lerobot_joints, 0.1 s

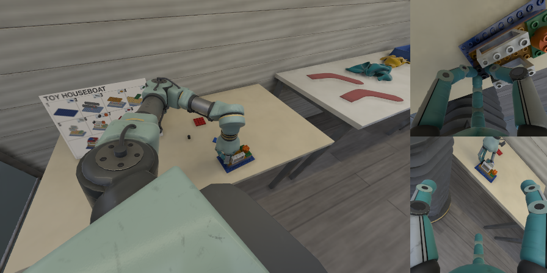R joints 48 58 -22 118 -89 100 -157, 385 -188 275, -4 82 -56, 100 3 -2, 142, tips 0 -82 147, 71 41 147, -71 41 147. L joints 72 58 -84 133 -139 107 26, 365 244 54, 3 -2 -100, 97 -26 4, 9, tips 0 19 146, 7 -7 143, -7 -7 143. Torso joints 281. Base. Camera 76 58 574, 44 49 -75, 75 -67 0
{"right_j1.pos": 47.5, "right_j2.pos": 58.3, "right_j3.pos": -21.7, "right_j4.pos": 118.0, "right_j5.pos": -89.2, "right_j6.pos": 99.9, "right_j7.pos": -156.6, "right_grip.pos": 100, "right_thumb_x.pos": 0.0, "right_thumb_y.pos": -81.8, "right_thumb_z.pos": 146.7, "right_index_x.pos": 70.7, "right_index_y.pos": 40.8, "right_index_z.pos": 146.7, "right_middle_x.pos": -70.7, "right_middle_y.pos": 40.8, "right_middle_z.pos": 146.7, "left_j1.pos": 71.6, "left_j2.pos": 57.6, "left_j3.pos": -83.7, "left_j4.pos": 132.5, "left_j5.pos": -139.0, "left_j6.pos": 106.7, "left_j7.pos": 25.8, "left_grip.pos": 6, "left_thumb_x.pos": 0.0, "left_thumb_y.pos": 18.6, "left_thumb_z.pos": 145.7, "left_index_x.pos": 6.5, "left_index_y.pos": -6.7, "left_index_z.pos": 143.1, "left_middle_x.pos": -6.8, "left_middle_y.pos": -6.8, "left_middle_z.pos": 143.4, "t1.pos": 281.0, "forward.pos": 0.0, "left.pos": 0.0, "turn_left.pos": 0.0}

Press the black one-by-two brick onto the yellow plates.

{"right_j1.pos": 47.6, "right_j2.pos": 58.2, "right_j3.pos": -21.8, "right_j4.pos": 117.9, "right_j5.pos": -89.3, "right_j6.pos": 99.9, "right_j7.pos": -156.6, "right_grip.pos": 100, "right_thumb_x.pos": 0.0, "right_thumb_y.pos": -81.8, "right_thumb_z.pos": 146.7, "right_index_x.pos": 70.7, "right_index_y.pos": 40.8, "right_index_z.pos": 146.8, "right_middle_x.pos": -70.7, "right_middle_y.pos": 40.8, "right_middle_z.pos": 146.8, "left_j1.pos": 70.6, "left_j2.pos": 57.5, "left_j3.pos": -84.1, "left_j4.pos": 132.1, "left_j5.pos": -139.8, "left_j6.pos": 105.8, "left_j7.pos": 25.9, "left_grip.pos": 4, "left_thumb_x.pos": 0.0, "left_thumb_y.pos": -8.1, "left_thumb_z.pos": 129.3, "left_index_x.pos": 4.4, "left_index_y.pos": 11.5, "left_index_z.pos": 136.1, "left_middle_x.pos": -4.6, "left_middle_y.pos": 11.4, "left_middle_z.pos": 137.0, "t1.pos": 280.9, "forward.pos": 0.0, "left.pos": -0.1, "turn_left.pos": 0.0}
